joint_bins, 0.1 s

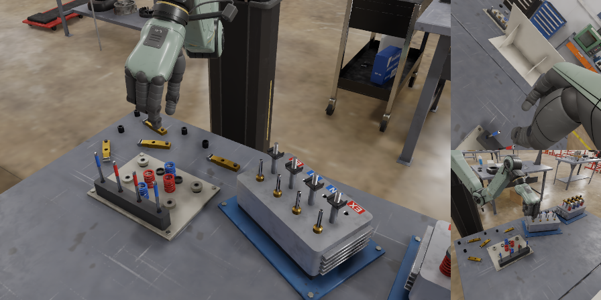R joints -26 31 108 -15 -102 9, 653 240 300, 4 -7 -100, 99 14 3, 20, tips 20 27 149, 21 80 150, 8 53 89, -13 48 80. Torso joints 758. Base. Camera 1146 661 703, -69 -40 -61, -50 87 -1

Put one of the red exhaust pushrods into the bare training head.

131 124 128 131 133 124 25 128 125 127 128 123 127 128 128 128 128 128 127 128 128 128 128
